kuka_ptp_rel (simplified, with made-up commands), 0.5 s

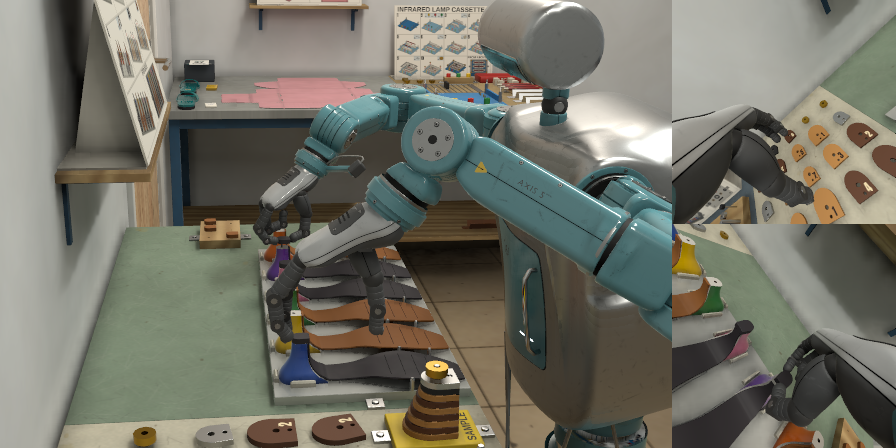R joints 105 67 -87 128 65 -64 46, 514 -230 73, 0 0 -100, 94 34 0, 11, tips 17 28 107, 18 65 107, 6 44 65. L joints 133 82 -91 118 84 -82 37, 499 379 207, 0 0 -100, -100 -1 0, 80, tips 15 1 125, 24 -94 125, 7 -94 125. Torso joints 164. Base. Camera 597 1209 602, -12 -94 -32, -99 12 2

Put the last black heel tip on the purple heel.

R: PTP_REL {A1 0.01, A2 0.02, A3 0.02, A4 0.05, A5 0.00, A6 -0.03, A7 0.02}
R: GRIP(15.8)
R: SET_thumb({thumb_x -0.1, thumb_y -3.6, thumb_z -1.3})
R: SET_index({index_x 0.0, index_y 4.1, index_z 0.1})
R: SET_middle({middle_x 0.0, middle_y 0.0, middle_z 2.1})
L: GRIP(80.0)
